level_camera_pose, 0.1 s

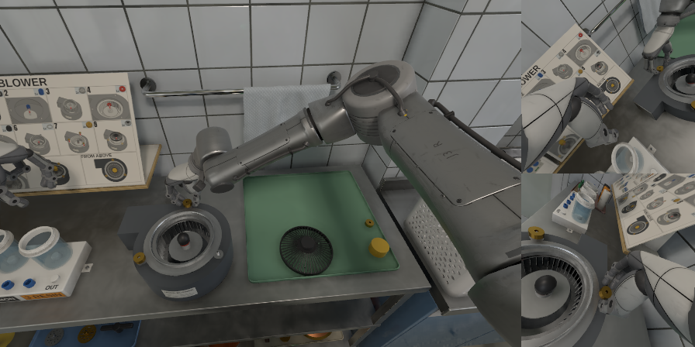R -210 546 458, 1 100 0, -96 1 27, 30, tips 15 27 134, 26 73 135, 6 73 135, -11 44 69. L -476 386 350, 0 100 0, -25 0 -97, 40, tips 14 -22 134, 25 -79 135, 7 -79 135, -11 -43 71. Base. Camera 664, 0 69 73, 100 0 0
R447636365501600500404501527030t500500500i500500500m500500500r500500500 L381596338500600500475500403040t500500500i500500500m500500500r500500500 B500500500

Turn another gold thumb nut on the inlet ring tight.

R447636365500600500400500507030t500500501r500500501 L381596338500600500475500403041r500499499
